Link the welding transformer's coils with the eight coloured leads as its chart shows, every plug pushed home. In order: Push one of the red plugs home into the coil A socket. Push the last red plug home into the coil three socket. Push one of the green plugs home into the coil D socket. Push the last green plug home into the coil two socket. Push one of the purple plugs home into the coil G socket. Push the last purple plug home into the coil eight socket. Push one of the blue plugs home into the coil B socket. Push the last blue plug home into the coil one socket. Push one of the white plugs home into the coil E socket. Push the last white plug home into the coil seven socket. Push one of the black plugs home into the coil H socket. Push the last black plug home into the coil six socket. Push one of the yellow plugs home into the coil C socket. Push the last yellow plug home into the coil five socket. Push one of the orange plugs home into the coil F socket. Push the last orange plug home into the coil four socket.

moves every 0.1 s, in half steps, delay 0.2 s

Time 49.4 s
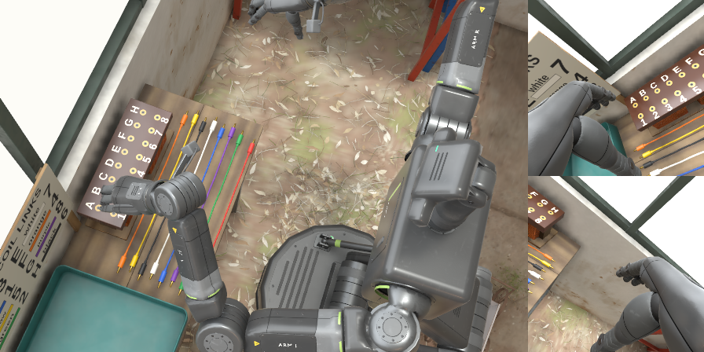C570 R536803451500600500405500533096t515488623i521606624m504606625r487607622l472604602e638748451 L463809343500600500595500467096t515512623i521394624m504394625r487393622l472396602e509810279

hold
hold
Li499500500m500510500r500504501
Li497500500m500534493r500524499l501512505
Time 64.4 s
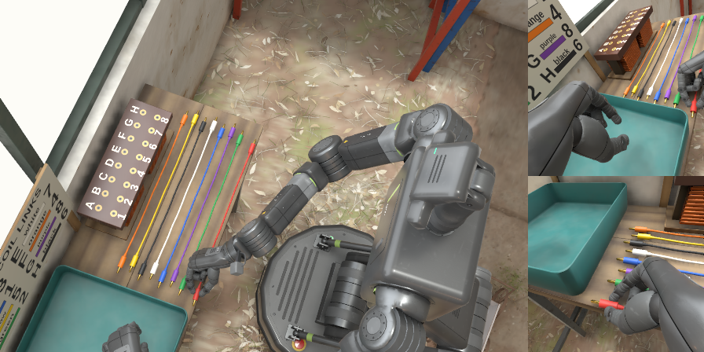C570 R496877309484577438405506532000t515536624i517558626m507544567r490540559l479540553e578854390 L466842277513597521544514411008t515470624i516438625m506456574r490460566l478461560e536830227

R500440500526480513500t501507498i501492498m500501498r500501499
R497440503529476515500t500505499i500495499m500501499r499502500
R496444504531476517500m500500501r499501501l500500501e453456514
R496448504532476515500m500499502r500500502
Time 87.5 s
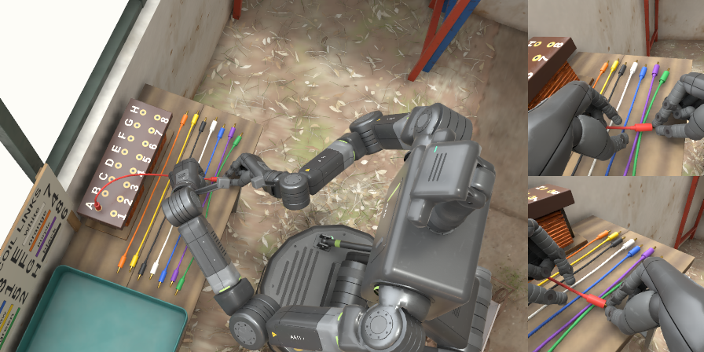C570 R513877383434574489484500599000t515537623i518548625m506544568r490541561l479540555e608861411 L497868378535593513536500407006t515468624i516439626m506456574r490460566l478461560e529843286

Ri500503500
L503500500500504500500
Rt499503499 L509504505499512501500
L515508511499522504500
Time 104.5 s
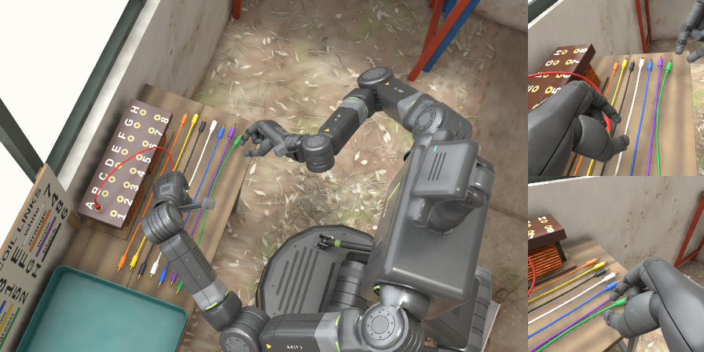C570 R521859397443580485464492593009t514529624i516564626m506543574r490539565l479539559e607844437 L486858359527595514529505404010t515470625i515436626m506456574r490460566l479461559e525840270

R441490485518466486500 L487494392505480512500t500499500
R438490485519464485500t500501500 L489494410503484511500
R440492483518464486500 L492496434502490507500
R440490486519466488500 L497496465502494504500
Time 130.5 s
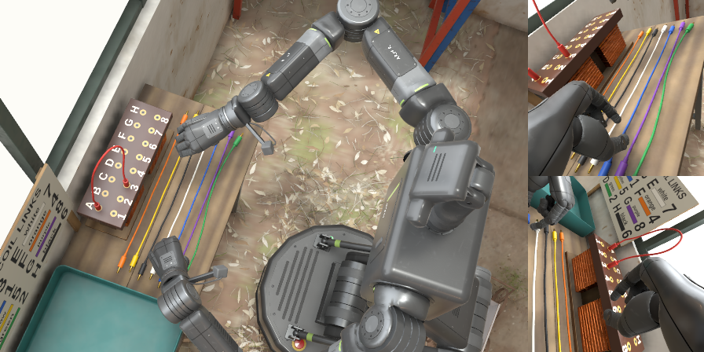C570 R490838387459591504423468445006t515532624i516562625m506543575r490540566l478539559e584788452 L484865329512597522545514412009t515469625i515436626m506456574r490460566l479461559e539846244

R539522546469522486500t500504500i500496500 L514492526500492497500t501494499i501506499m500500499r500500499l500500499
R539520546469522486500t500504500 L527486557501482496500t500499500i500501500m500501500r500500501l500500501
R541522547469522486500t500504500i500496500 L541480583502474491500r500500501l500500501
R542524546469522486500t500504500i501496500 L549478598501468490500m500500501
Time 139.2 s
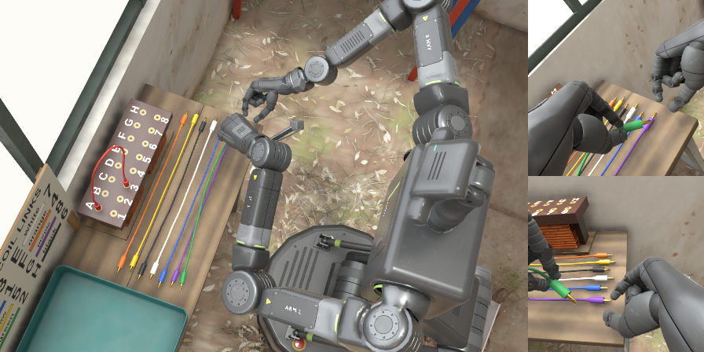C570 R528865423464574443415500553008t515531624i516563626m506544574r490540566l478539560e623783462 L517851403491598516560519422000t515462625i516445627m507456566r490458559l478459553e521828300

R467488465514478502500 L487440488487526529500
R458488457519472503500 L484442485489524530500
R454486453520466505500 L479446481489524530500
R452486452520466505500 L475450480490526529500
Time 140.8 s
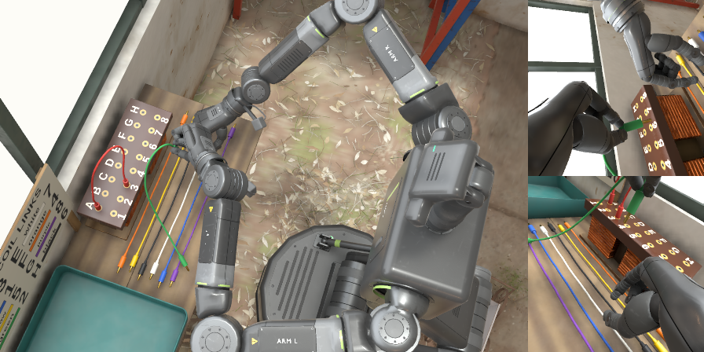C570 R496858392494595469405485471008t515531624i516563626m506544574r490540566l478539560e575770444 L477823379429568519481507402000t515462625i517444627m507456567r490458560l479459554e507801268

R485492481507488501500 L463496472496510513500t501491498
hold
hold
hold
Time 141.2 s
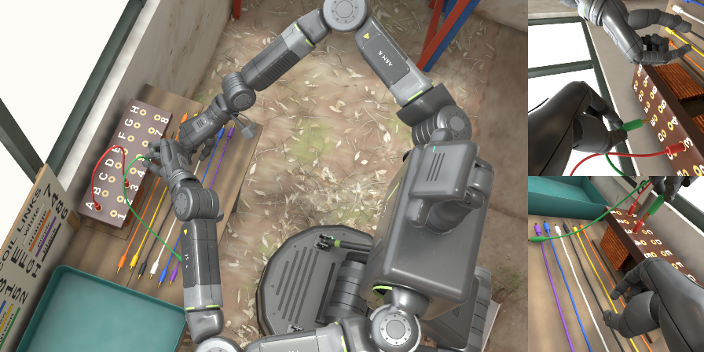C570 R492857387497597475410486459008t515531624i516563626m506544574r490540566l478539560e572772442 L466823372424560524470500404000t515462625i516444626m507456567r490458560l479459554e507797262

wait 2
R503498500 L503498500
R501500501
hold
R501498501
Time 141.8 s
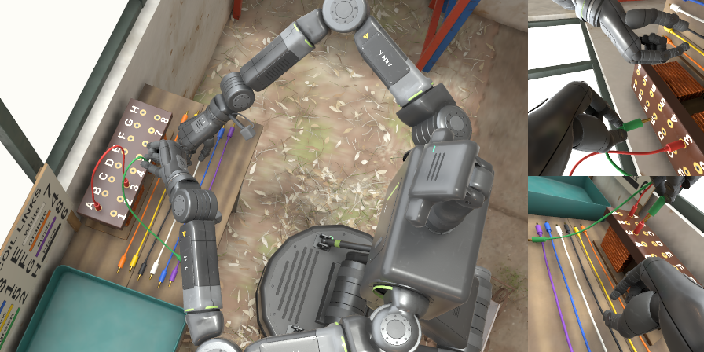C570 R492857387497597475410486459008t515531624i516563626m506544574r490540566l478539560e572772442 L466823372424560524470500404000t515462625i516444626m507456567r490458560l479459554e507797262

hold
hold
L500524500
L496550502
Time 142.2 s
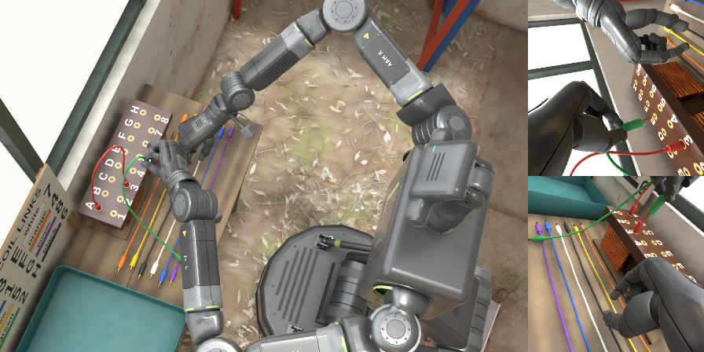C570 R492857388497597475410486459008t515531624i516563626m506544574r490540566l478539560e572772442 L466823372424560524470500404000t515462625i516444626m507456567r490458560l479459554e507797262

L489558503
L481540507
L476520508
L476508508
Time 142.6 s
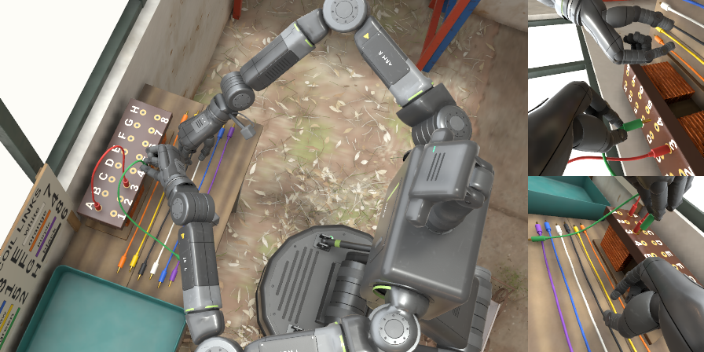C570 R492857388497597475410486459008t515531624i516563626m506544574r490540566l478539560e572772442 L463832373424560524470500404000t515462625i516444626m507456567r490458560l479459554e507802263

L476500508
L476498508
L476498508
L475500507
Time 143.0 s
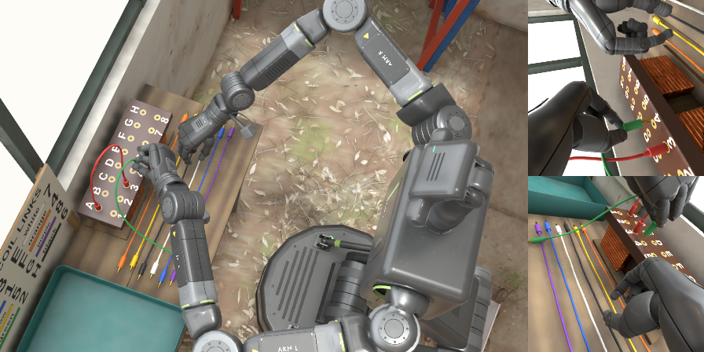C570 R492857388497597475410486459008t515531624i516563626m506544574r490540566l478539560e572772442 L458833375424560524470500404000t515462625i516444626m507456567r490458560l479459554e507801266

L475500507
L476500508
L476498508
L478498507
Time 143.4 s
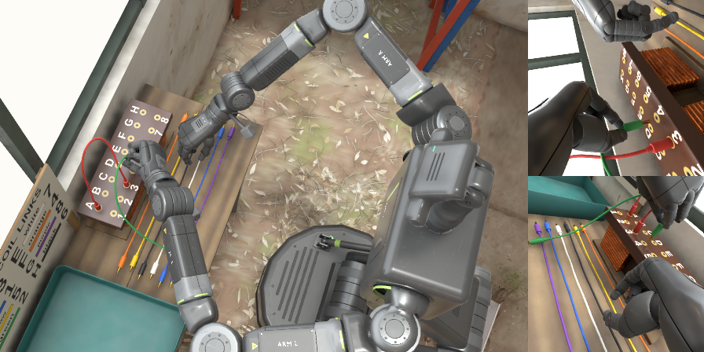C570 R492857388497597475410486459008t515531624i516563626m506544574r490540566l478539560e572772442 L453834377424560524470500404000t515462625i516444626m507456567r490458560l479459554e507800270

L476498508
L478500507
L486500504
hold
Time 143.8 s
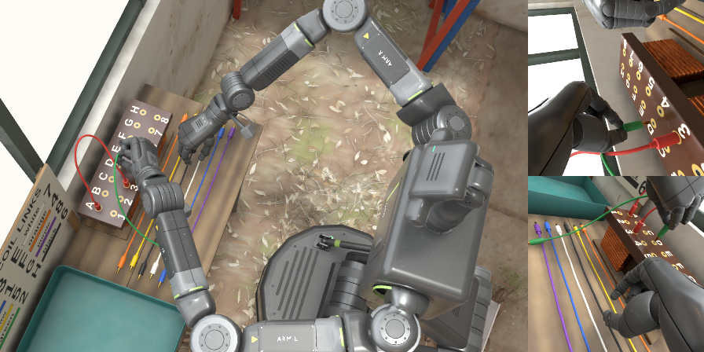C570 R492857388497597475410486459008t515531624i516563626m506544574r490540566l478539560e572772442 L448834379424560524470500404000t515462625i516444626m507456567r490458560l479459554e506799273

L501498499
hold
hold
hold
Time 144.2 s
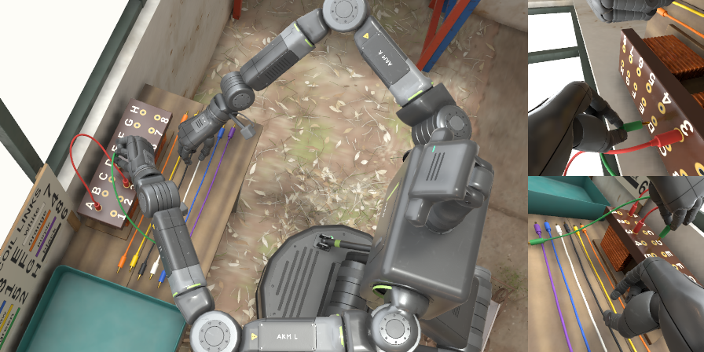C570 R492857388497597475410486459008t515531624i516563626m506544574r490540566l478539560e572772442 L447834379424560524470500404000t515462625i516444626m507456567r490458560l479459554e506799274

L504500496503500500500
L507504493506500500500
L505506491
L504508496
L503508497
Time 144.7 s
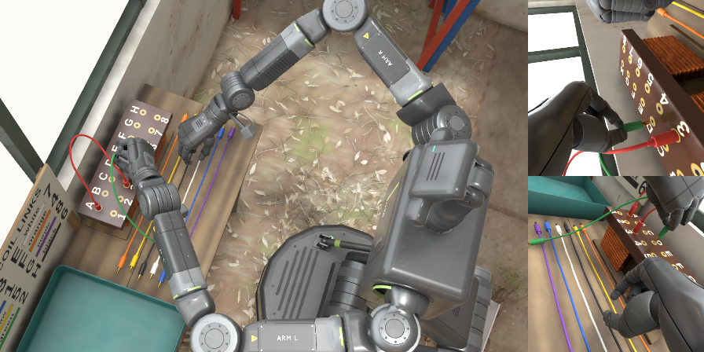C570 R492857388497597475410486459008t515531624i516563626m506544574r490540566l478539560e572772442 L448835378424560525470502405000t515462625i516444626m507456567r490458560l479459554e507801272

L504508498
hold
L501500499
hold
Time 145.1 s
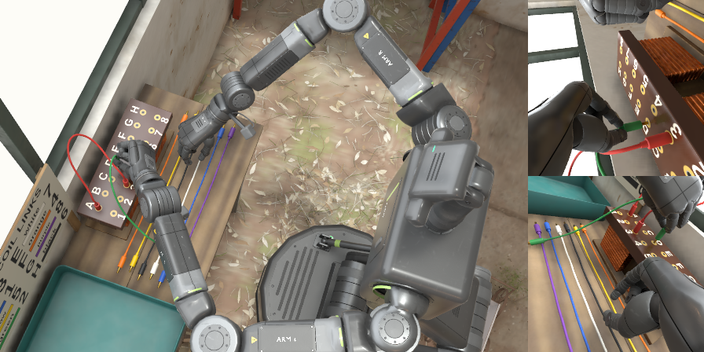C570 R492857388497597475410486459008t515531624i516563626m506544574r490540566l478539560e572772442 L448837378424560525470503405000t515461625i516444626m507456567r490458560l479459554e507802272

hold
hold
L501502499499500499500
L499506499497500497500t501488496i502513496r500500499l500500499
L499512499494500497500t501486495i502515495m500500498r499500498e498490511
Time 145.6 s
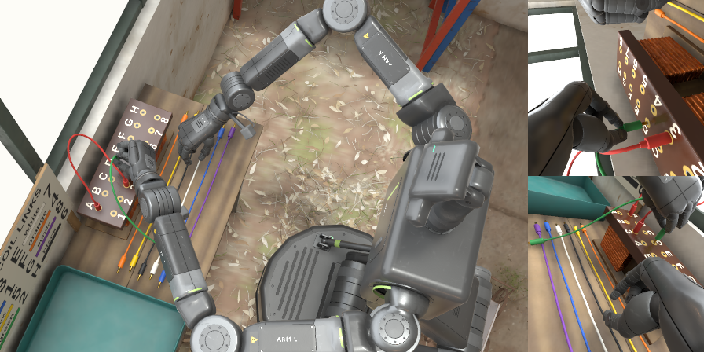C570 R492857388497597475410486459008t515531624i516563626m506544574r490540566l478539560e572772442 L448837378424560525470502405000t515461625i516444626m507456567r490458560l479459554e507802272

L500516497t502484494i503517494r499499497l500499498
L500520494t503482493i504520492m500500497
L500518492499500499500t503480492i504522491m500499498r500499498
L499522489t503478491i504524490l500500499
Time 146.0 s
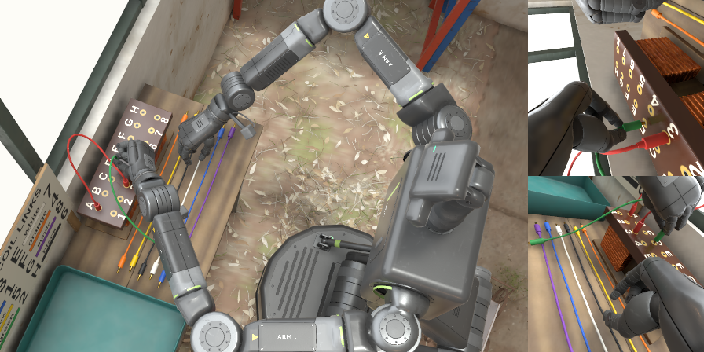C570 R492857388497597475410486459008t515531624i516563626m506544574r490540566l478539560e572772442 L448839378424561524470501405000t514460625i516444627m507456565r490457557l478459552e506801273

L499526489t503476490i505526489
L498526493
Lt503480492i504523490
L498518496t502486495i503518493
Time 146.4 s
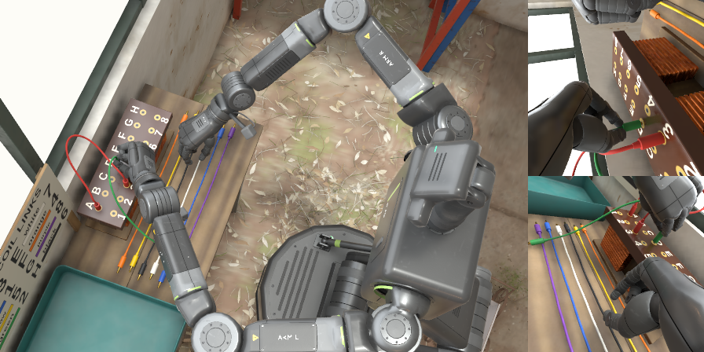C570 R492857388496597475410486459008t515531624i516563626m506544574r490540566l478539560e572772442 L448840378424560525470501405000t514459624i516444627m507455563r490457556l478459551e507801273

Lt502491497i502512496m500501502r500501502l501500502
Lm500501504r500501503l501501503
hold
Lm500500503r500501503l500501502
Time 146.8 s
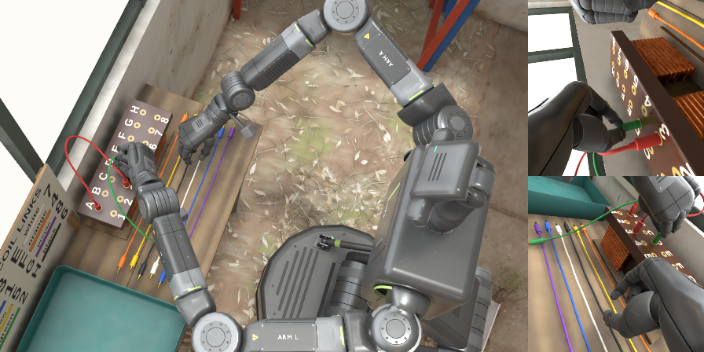C570 R492857388497597475410486459008t515531624i516563626m506544574r490540566l478539560e572772442 L448840378424561525470501405000t514460625i516443627m507456564r490458557l478459552e507802273

L500514494t502491497m500500502
L500506497t502495498i502509497m500500503r500500502l500500502
L501496499t501503499i500501498m500500504r500501503l501501503
L501494499t501508500i499494499m500500505r500502504
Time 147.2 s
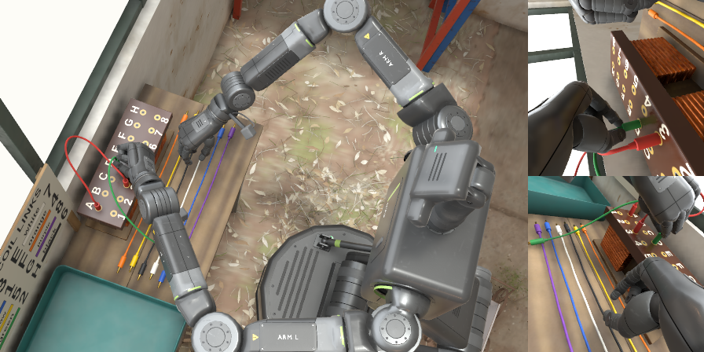C570 R492857388497597475410486459008t515531624i516563626m506544574r490540566l478539560e572772442 L448840378425561524470501405000t514460625i516443627m507456569r490459561l478460555e507801273

L504490496t501508500m500500504l501501503
L514468494t501507500i500495499r500500502l500500502
L524442492t501505500i500498500
L531422490t500503500r500499501l500500501
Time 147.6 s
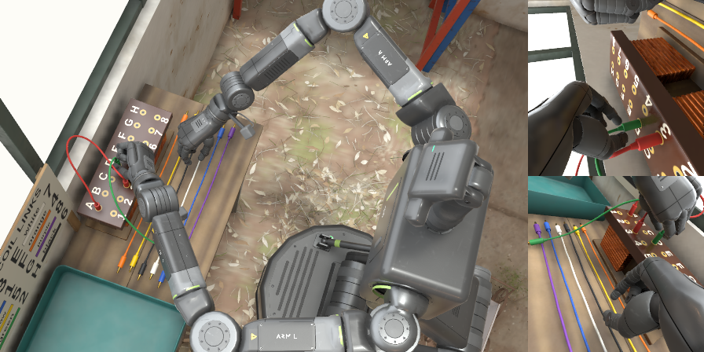C570 R492857388497597475410486459008t515531624i516563626m506544574r490540566l478539560e572772442 L448839377425562523470500404006t515468624i515438625m507456574r490460565l479461559e506800273

L536420487t500503500
L556426483t499500500
L574440475t500497500i500501500
L586460467507494495500t500496500i500504499
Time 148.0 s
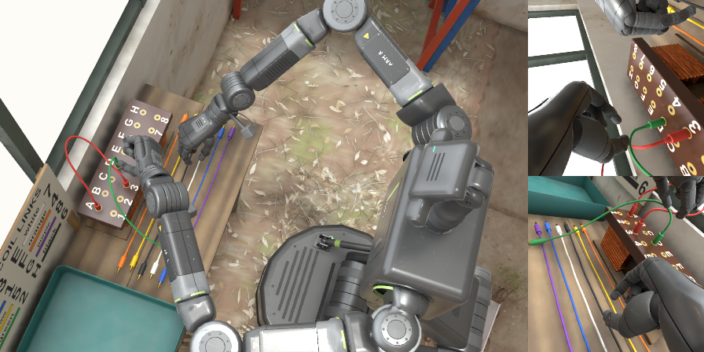C570 R492857388497597475410486459008t515531624i516563626m506544574r490540566l478539560e572772442 L455824375425561523470500405010t515471624i515437626m507456574r490460566l479461560e506794267

L581482460514486491500t500499500i500501500e510516447
L560500463520478486500t500498499i500503499e512532457
L536506465523474483500t500494498i501506498m500500498r500500498l500500498
L521512471524472482500t500499500i500499500m499500500r500501500l501500500
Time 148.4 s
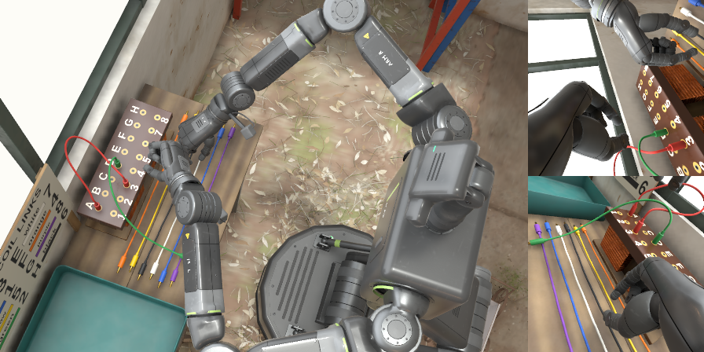C570 R492857388497597475410486459008t515531624i516563626m506544574r490540566l478539560e572772442 L470819368426563522478509403006t515468624i516439625m507456574r490460566l479461560e508796257

L515512471524472482500m500500501r500500501l500500501
L517512472526472483500r500500501l500500501
L515510471526472483500
L515512471526472483500
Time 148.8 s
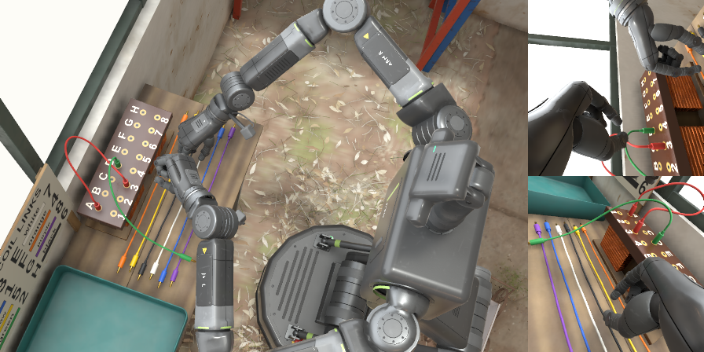C570 R492857388497597475410486459008t515531624i516563626m506544574r490540566l478539560e572772442 L474822363430569520499527404004t515467624i516439625m506456575r490460566l479461560e511806252

L514512472526472483500
L514514472525472484500
L514514472525472484500
L515512471525474484500
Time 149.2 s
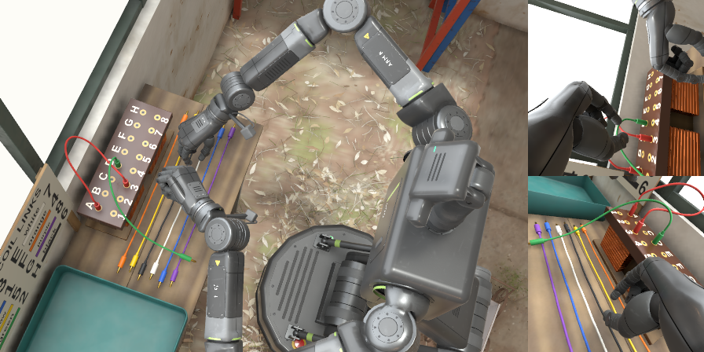C570 R492857387497597475410486459008t515531624i516563626m506544574r490540566l478539560e572772442 L477825357435573520520543412005t515467624i516439625m507456575r490460566l479461560e515815249

L515512471526474483500
L515514471526472483500
L515516471524472482500e522536493
L515516471523472483500e522534493
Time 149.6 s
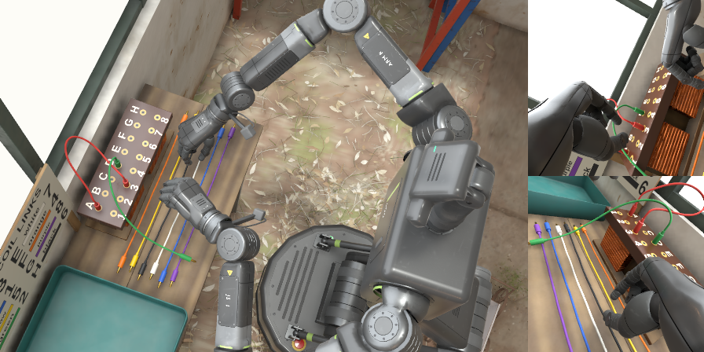C570 R492857387497597475410486459008t515531624i516563626m506544574r490540566l478539560e572772442 L480828351439577522541553426005t515467624i516439625m507456575r490460566l479461560e520824247

L515518471525472484500e525536493
L515520471526472483500
R501498493t500502500i500498499 L514520472526472483500t500499500i500501500
R494498471500496497500t500504499i500494498m500500499r500500499l501500499 L515520471524472482500t499496500i500504500
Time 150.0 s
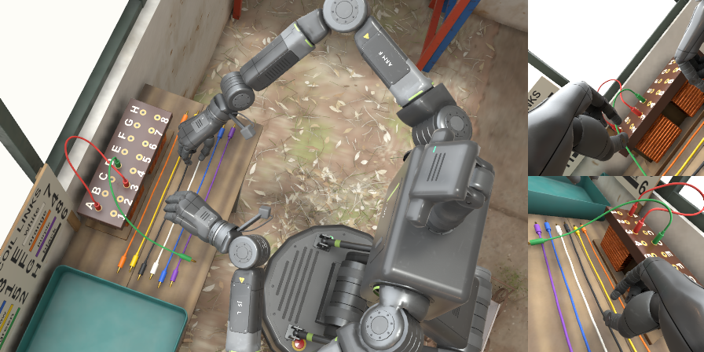C570 R492857387497597475410486459008t515531624i516563626m506544574r490540566l478539560e572772442 L482832346444579524560559445005t515467624i516439625m507456575r490460566l479461560e525831245

R483500441498490493500t500501500i500499500m500499500r500501500l501500500 L515522471523472483500
R473500414497484489500t500502500i500498500r500500499l500500499 L514524469525472484500t500497500i501504500
R469502397495482488500t501506499i501495499m500500497r500500497l500501498e442530445 L514528469526472483500t500497500i500504500
R467502390495482488500t500499500i500501500m500501500r500500501l500501500e438540437 L515526471526474483500t500497500i500504500
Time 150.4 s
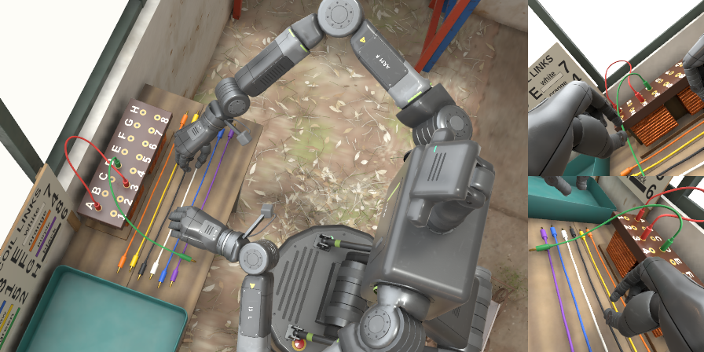C570 R489857378502597474412490454004t515533624i516560625m506543574r490540566l479539559e566775437 L485836340449581528575558468000t515463624i516443625m507456575r490460566l479461560e531839244

R468504388495482488500m500500501r500500501l500500501e440552433 L515528471523474483500t500497500i500504500
R467508390494482486500e442558424 L515528471523472483500t500497500i500504500
R467510393495482488500e447560415 L517530472523472483500t500497500
R475518399497484489500e456562415 L515530471526472483500
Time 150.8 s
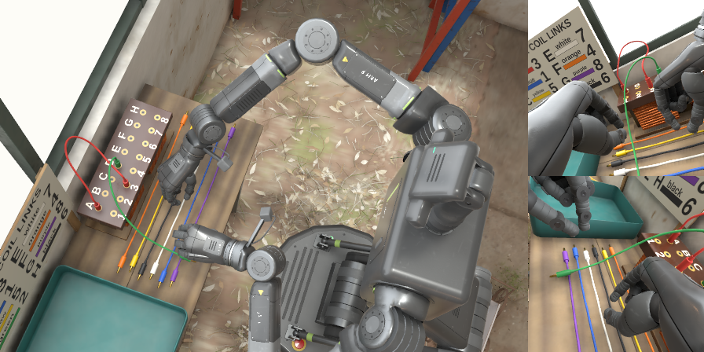C570 R483858356515595472418496443005t515532624i516560625m506543574r490540566l478539559e554784424 L488842335453582533585552493000t515460624i516447626m507456575r490460566l479461560e538845243

R485530412497488492500e466560421 L515532471526472483500t501495499i501506498m500500499r500500499l500500499
R500542441497494495500e480548447 L515532471525472484500t501491497i502511496m500500497r500500497l501500497
R508540467e491532474 L517530472523474483500t501495498i501506498
R509528490 L517532475523474483500m500500497r500500497l501500497
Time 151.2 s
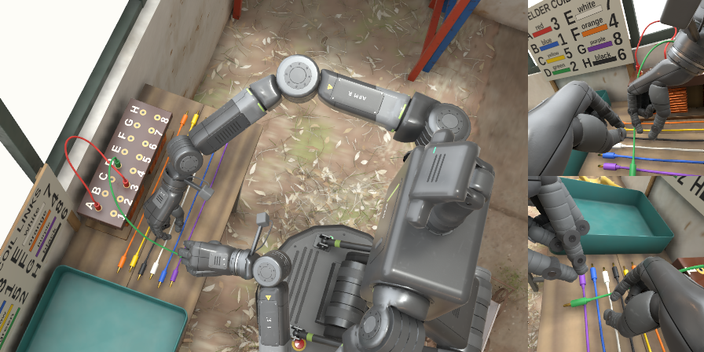C570 R480865338524593471423500436005t515532624i516561625m506543574r490540566l478539560e547795409 L491850328456581539590539520000t515459624i517449625m507456573r490460564l479461558e547850242

R507510498 L517532475524472482500m500500497r500500497l500499498
L517532472526472483500m500500497r500499498e542516495
L515532471525472484500t500496499i501504499l500499499e539514492
L515532471525472484500r500499499
